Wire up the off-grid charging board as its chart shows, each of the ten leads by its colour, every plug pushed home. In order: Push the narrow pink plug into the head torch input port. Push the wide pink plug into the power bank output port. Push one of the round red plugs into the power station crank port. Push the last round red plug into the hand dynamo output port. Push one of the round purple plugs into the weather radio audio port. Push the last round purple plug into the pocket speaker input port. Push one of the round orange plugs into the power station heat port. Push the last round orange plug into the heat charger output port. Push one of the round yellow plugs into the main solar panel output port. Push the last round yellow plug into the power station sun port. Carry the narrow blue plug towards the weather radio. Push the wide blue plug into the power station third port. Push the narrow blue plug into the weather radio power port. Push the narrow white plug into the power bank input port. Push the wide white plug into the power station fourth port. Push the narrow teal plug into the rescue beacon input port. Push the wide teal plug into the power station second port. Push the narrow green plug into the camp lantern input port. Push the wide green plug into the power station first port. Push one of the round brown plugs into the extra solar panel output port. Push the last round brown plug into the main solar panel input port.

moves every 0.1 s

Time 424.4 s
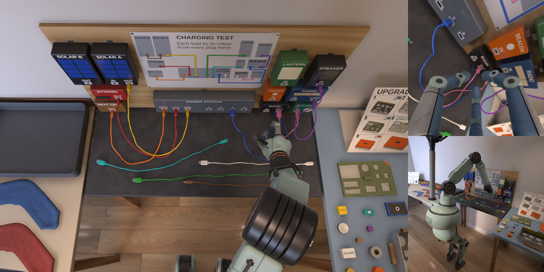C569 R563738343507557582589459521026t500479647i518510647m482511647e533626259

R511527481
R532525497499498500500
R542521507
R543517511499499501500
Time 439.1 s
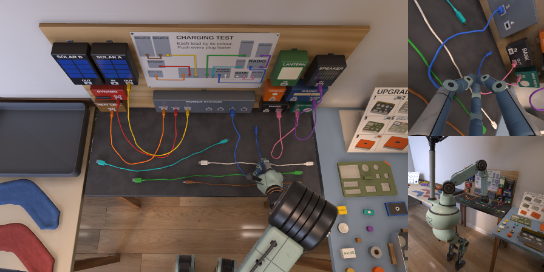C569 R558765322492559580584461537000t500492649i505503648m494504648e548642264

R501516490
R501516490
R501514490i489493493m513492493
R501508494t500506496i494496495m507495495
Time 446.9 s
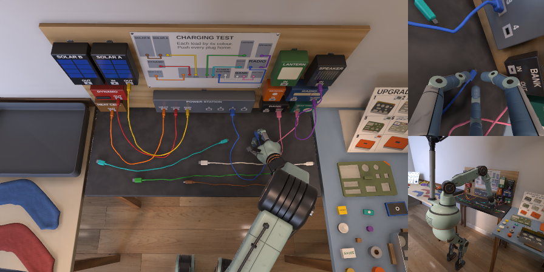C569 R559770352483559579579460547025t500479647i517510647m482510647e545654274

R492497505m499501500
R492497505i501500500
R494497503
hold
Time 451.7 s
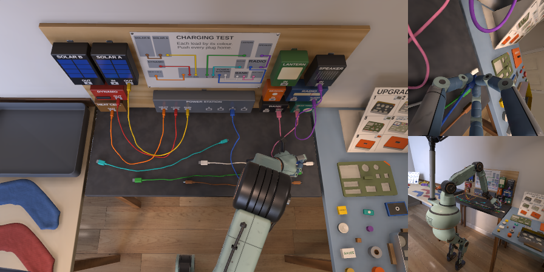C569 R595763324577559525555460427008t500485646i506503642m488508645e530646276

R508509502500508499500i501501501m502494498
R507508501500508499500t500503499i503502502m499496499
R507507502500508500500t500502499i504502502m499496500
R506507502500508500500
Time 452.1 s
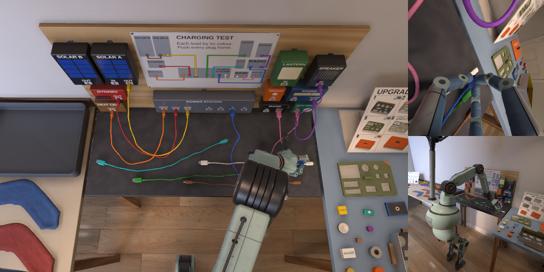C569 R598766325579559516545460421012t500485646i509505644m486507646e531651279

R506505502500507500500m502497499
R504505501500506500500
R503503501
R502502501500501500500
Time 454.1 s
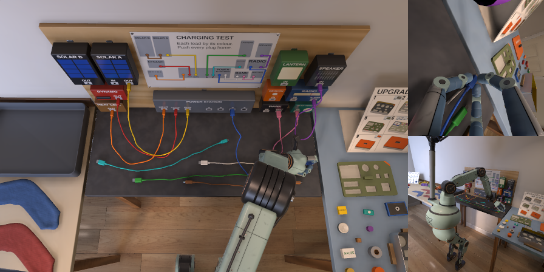C569 R608771325580559514543460419014t500484646i511506644m486509646e537659280

Ri502501500m498501500
hold
Rt500499500i502502501m499500500
Rt500498500i504503501
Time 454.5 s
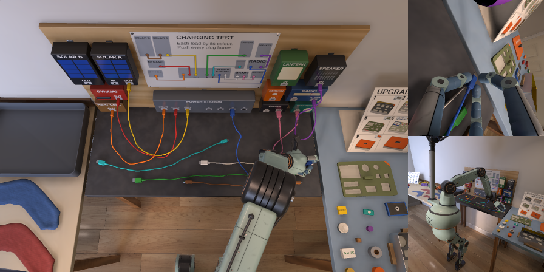C569 R608771325580559514543460419018t500482646i513507645m485510646e537659280

R500499500i504503501m498500500
Ri503502501
R499499500i502501501
R496499500
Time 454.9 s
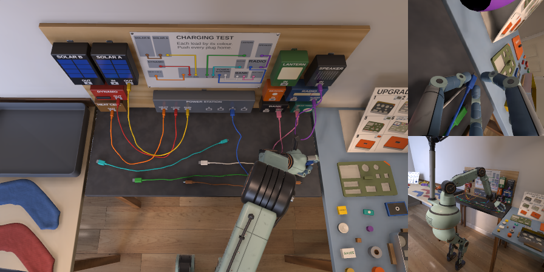C569 R608771325580559514543460419022t500481646i516509646m483510646e537658280

R494499499t500499501
R492499499
R492499499
hold
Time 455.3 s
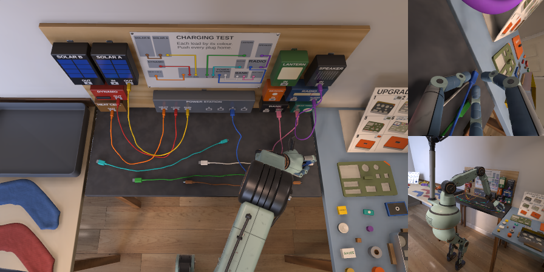C569 R604770325580559514543460419023t500480647i517510646m483510646e535657280

hold
hold
hold
R500500499500498500500
R500500499499496500500
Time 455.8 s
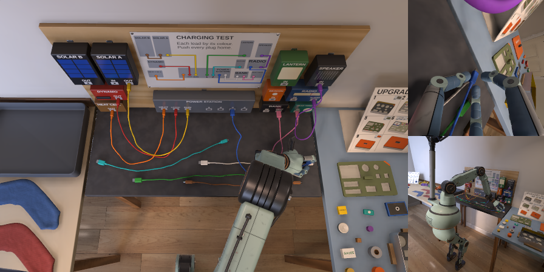C569 R604771325580558515544460420023t500480647i517510646m483510646e535657280

R501500499500496500500
R501500500500496500500
R501500500500495500500
R501500500500495500500
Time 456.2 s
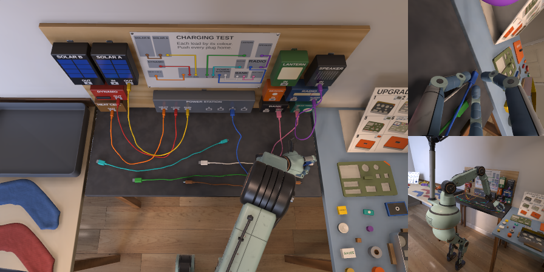C569 R605771325579559520549460423023t500480647i517510646m483510646e536656279

R501500500500496500500
R501500500500496500500
R501500499500495500500
R501500499500495500500
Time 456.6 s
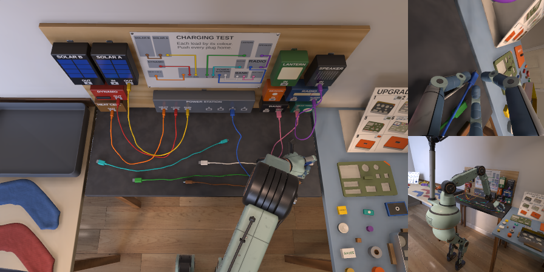C569 R605771325577559525554460426023t500480647i517509646m483510646e537655278

R501500500500496500500
R501501500500496500500
R501501499500495500500
R501500499500495500500
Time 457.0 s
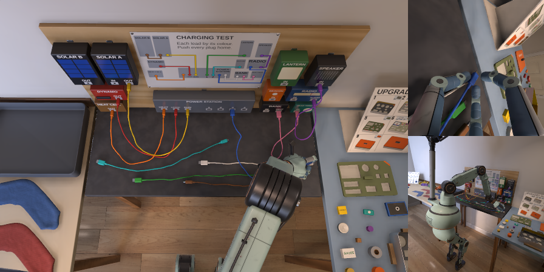C569 R605771325575559530559460430023t500480647i517510646m483510646e539654277

R501500500500496500500
R501500500500496500500
R502502500500497500500
R504503501500498501500t500506500i497498501m504498501
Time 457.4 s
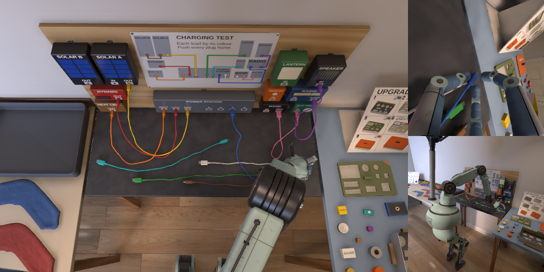C569 R606771325574559534563460434023t500480647i517510646m483510646e540654276

hold
R501501500500499500500t500506500i496498500m504498500
Rt500506499i495497499m506497499
Rt500501499i495497499m501499499
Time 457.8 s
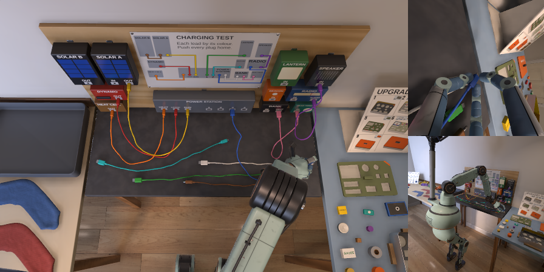C569 R607772325573559535564460435014t500486647i513507647m486509648e541654276

Ri496498500
Ri496498500
Ri496498500
Ri496498500
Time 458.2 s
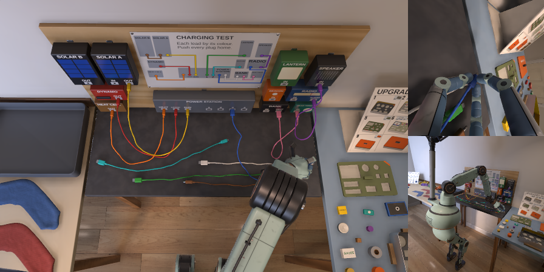C569 R607772325573559535564460435011t500485647i508505647m486509647e541654276

Ri496498500
Rt500503499i498499498m504497498
Rt500506497i495497496m508495496
Rt500507497i494497495m509494495
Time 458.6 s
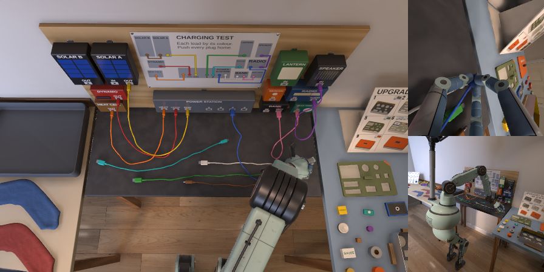C569 R607772325573559535564460435007t500486646i504502645m487509647e541654276

Ri495497497
Ri497498498
Rt500504498i500499500m504495497
R499495500m504495498
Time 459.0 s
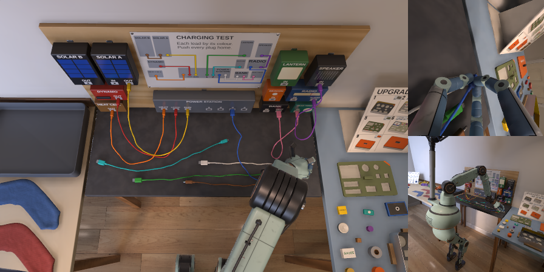C569 R607772325573559535564460435005t500486646i503502644m488509646e541654276

R498491499500501500500
R492491496500504500500i499500500
R486494493500507500500
R483497491500508500500
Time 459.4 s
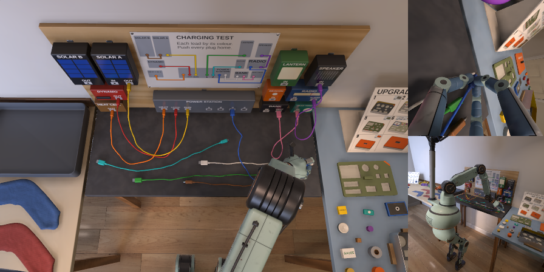C569 R603768323574559531561460431006t500486646i503502644m487509647e538651276

R482498490500508500500
R480498490500509500500
R479498489500509500500m505494497
R480499491500506499500
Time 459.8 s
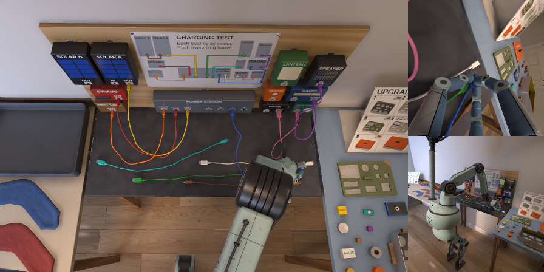C569 R595767318578559522552460424006t500486646i503502644m487509647e531649278

R481501492499503500500
R483502493499502500500
R486502494500501500500
R491501496
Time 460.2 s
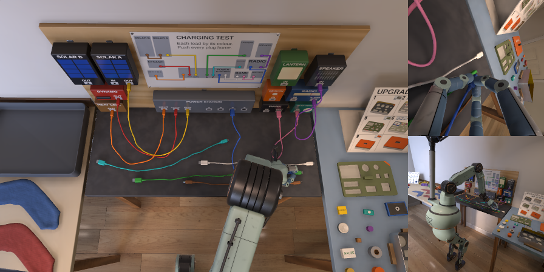C569 R588768315579559519549460423006t500486646i503502644m487509647e527648279

R496500499
R498501499
hold
Rt500505498m505493496
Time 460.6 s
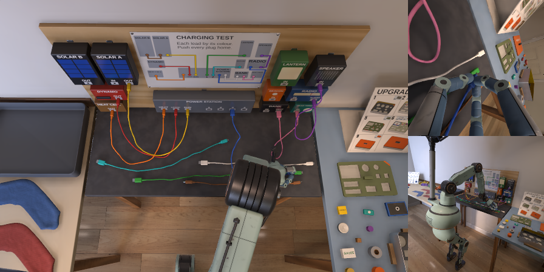C569 R586768315579559519549460423006t500486646i503502644m487509647e526648279

hold
hold
hold
R507501502500501500500i499499499m505493497
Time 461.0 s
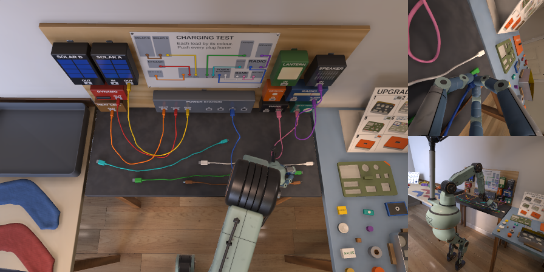C569 R586768315579559519549460423006t500486646i503502644m487508646e526648279

R514503504500502500500
R516504505500503500500
R513505504
R509505502t500506497m506493496
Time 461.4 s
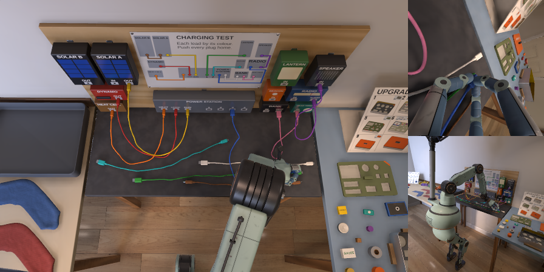C569 R592770316579559517546460421006t500486646i503501644m487508646e529651279

R505505501
R502504501
Rt500505498m505495497
R500501500t500502499m502498499
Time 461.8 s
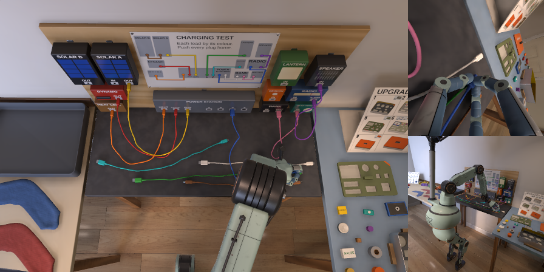C569 R594771317579559517546460421006t500486646i503501644m487508646e530653280

Rt500499500i501501500m499500500
Rt500497500i503502500m497501500
Rt500496500i504502500m497501500
Rm497501500
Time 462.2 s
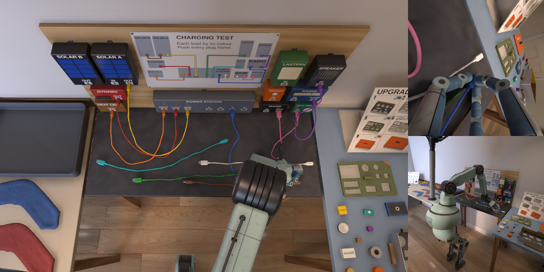C569 R594772317579559517546460421011t500483646i505503644m485509646e530653280

Rt500499500
Rt500501500m498501500
Rm498501500
hold
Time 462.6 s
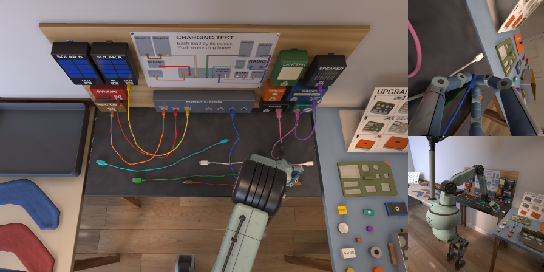C569 R594772317579559517546460421014t500482646i507504644m483510646e530653280

R500499500m499500500
hold
Ri506503501m502499500
Ri507504502
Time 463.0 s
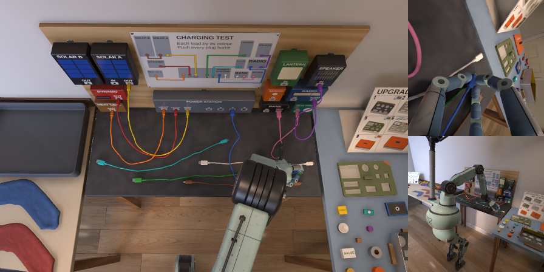C569 R594771317579559517546460421015t500483646i508504644m482510646e530653280

R499500500500501500500i507504502m502499500
R497500500500502500500i505503502
R494500499500503500500
R493500498500503500500t500499500
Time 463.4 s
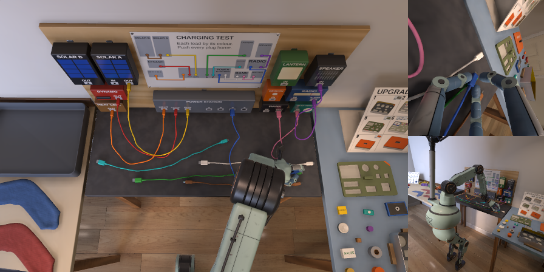C569 R592771316580559515544460420019t500483646i515508646m484509646e529653280

R493500498
R496502499
R498504500
R500504500
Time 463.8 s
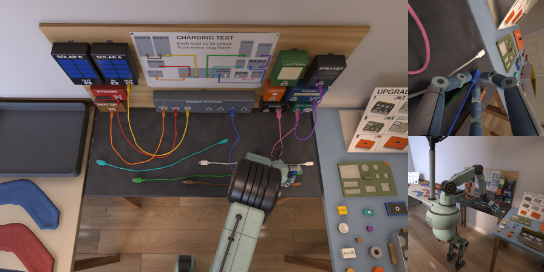C569 R591772316580559514543460419020t500482646i515508647m484509646e528653281

R500503500
R500502500
hold
hold
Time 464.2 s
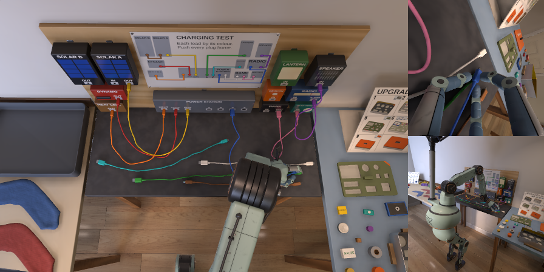C569 R591773316580559514543460419020t500482646i515508647m484509646e528654281

hold
R498500499500495500500
R496500497500491500500
R497501498500493500500
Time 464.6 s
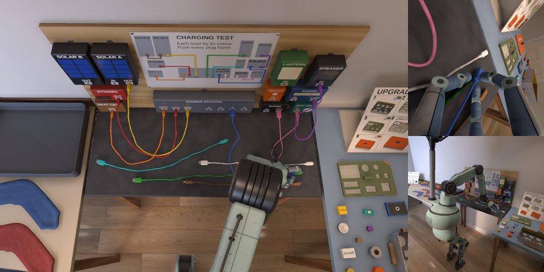C569 R589773315578559520550460423020t500482646i515508647m484509646e529653281

Rt500505500i496498500m504498500
hold
R501501499t500505500i495498500m504498500
R501502499t500505500i495498500m504497500
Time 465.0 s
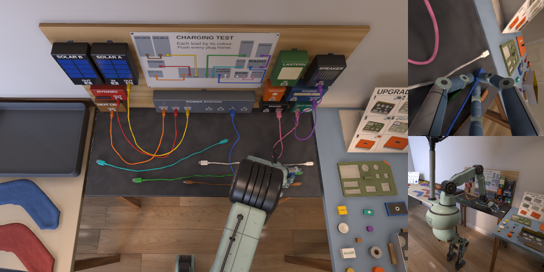C569 R590774315578559521550460424011t500487646i512507647m488507647e529653280

R500502500t500505500i499500500m504498500
Rt500505500m504497500
R500502500t500502499i494497497m504498498
Rt500505497i489493495m508495496
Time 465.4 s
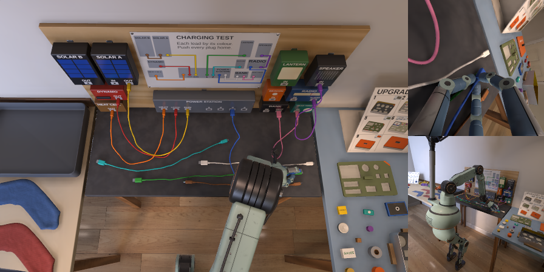C569 R589774315578558521550460423008t500490647i513508648m491506647e529654281

Rt500506497i488493495
Rt500506497i488493494m508495495
Rt500507497i487492494m509495495
Rt500508496i486492493m510494494
Ri485491492m511494494
hold
R500500500
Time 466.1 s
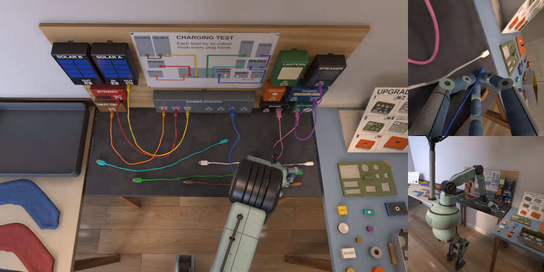C569 R589774315579558521550460423006t500491646i512507648m491505647e529654281

R500497500m511494493
R500494500
R500492500t500507496i487493493m509495494
R500490500t500506497i490494495m507496496
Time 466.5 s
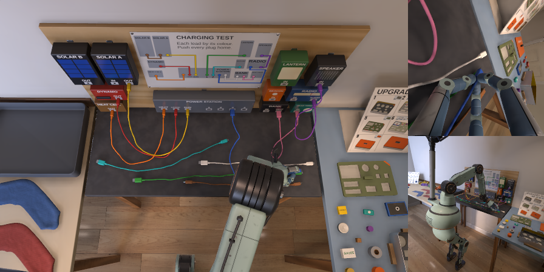C569 R589771315578559521550460424004t500491646i510506647m491505646e529651280

R501489500
R501492500
R500497500
hold
hold
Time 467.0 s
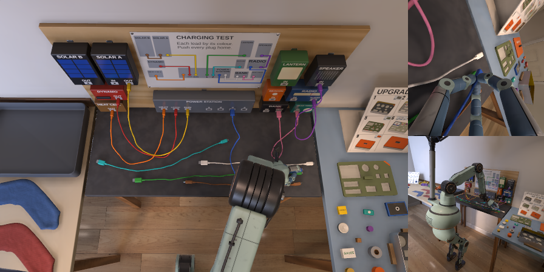C569 R589768315578559521550460424004t500491646i510506648m491505646e528649278

R501494500500497500500
R500488500501493499500
R499486499501491499500
R497486500501490499500
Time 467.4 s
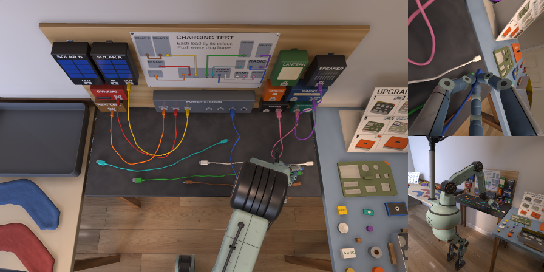C569 R589764315577558528556460428004t500491646i510506648m491505646e529645276

R493485503502489499500
R488484506502486499500
R483484508502484499500
R480482511502482498500
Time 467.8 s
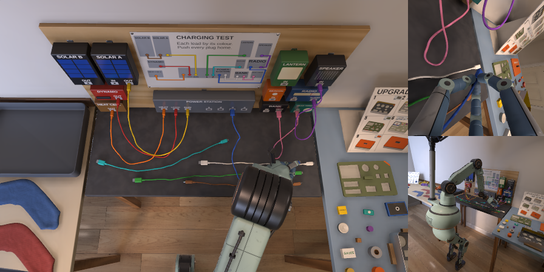C569 R584757318570556544569461440004t500491646i510506648m491505646e528638272

R480479514502482498500t500507496i488493493m509495494
R480477517502482499500t500508496i487493492m510494494
R480474520503482499500i487492492m511494494
R482473522503481498500
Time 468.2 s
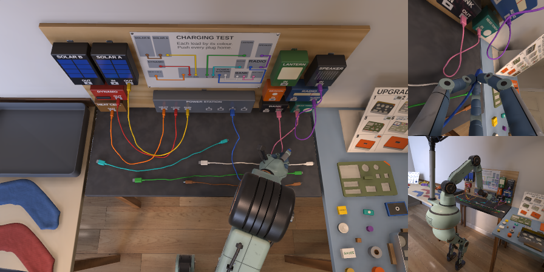C569 R576749325559553561581460456004t500491646i510506647m491505646e526630266

R488475524502481498500
R494478526502481498500
R503483527503481499500
R511487527503482499500
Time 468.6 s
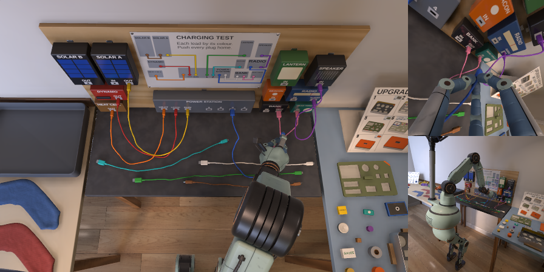C569 R571738338538548579589459482004t500491646i510505647m492505646e529626261

R518491527503482499500
R521493528503481498500
R522496529503482498500
R523499528503484499500
